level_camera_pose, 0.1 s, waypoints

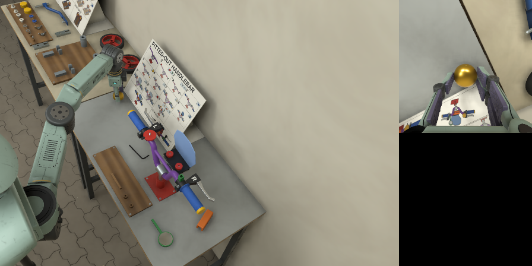R -212 1216 1156, 4 100 8, -7 -7 99, 48. Base. Camera 1263, 11 78 62, 99 -14 0
R447804539504600508493493599048 B500500500

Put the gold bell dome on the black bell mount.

R457784524505600501503499600039
